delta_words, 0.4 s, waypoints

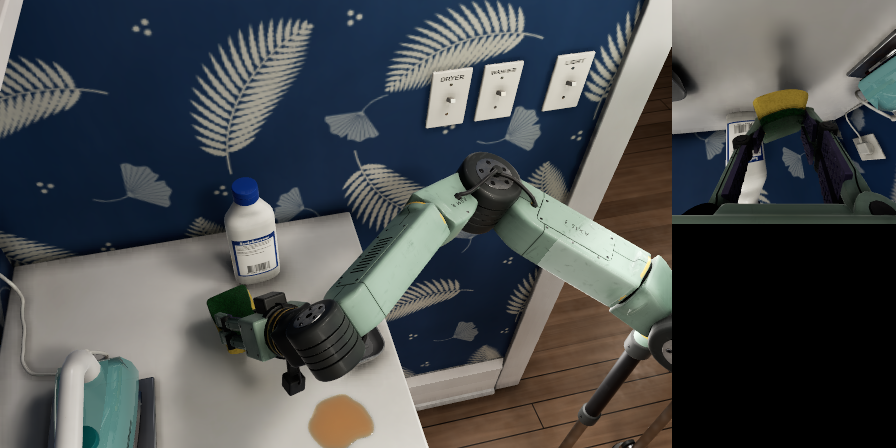R -136 752 498, -51 67 54, -83 -20 -52, 45. Camera 848, 0 73 68, 100 0 0

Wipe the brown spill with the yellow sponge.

R right 83 down 11 near 50 ccw 9 close 1
